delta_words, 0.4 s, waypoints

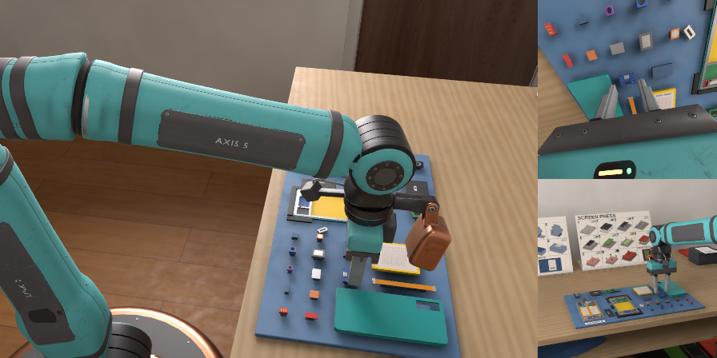R 150 622 536, 0 100 0, 15 0 99, 37. Camera 666, 1 64 77, 100 -2 0

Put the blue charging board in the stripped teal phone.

R down 14 away 2
